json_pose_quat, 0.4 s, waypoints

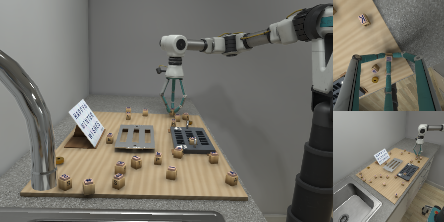R 540 -299 45, 0 0 -100, -88 -48 0, 21, tips 0 -17 199, 16 11 199, -12 7 198. Base. Camera 636 959 360, -5 -97 -25, -100 4 5
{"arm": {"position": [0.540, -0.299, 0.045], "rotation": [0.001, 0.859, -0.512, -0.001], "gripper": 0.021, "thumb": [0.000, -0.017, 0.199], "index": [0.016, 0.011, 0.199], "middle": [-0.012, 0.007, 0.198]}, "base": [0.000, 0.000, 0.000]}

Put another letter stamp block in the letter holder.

{"arm": {"position": [0.526, -0.255, 0.079], "rotation": [0.000, 0.810, -0.587, -0.002], "gripper": 0.005, "thumb": [0.000, -0.010, 0.197], "index": [0.007, 0.001, 0.195], "middle": [-0.007, 0.005, 0.196]}}
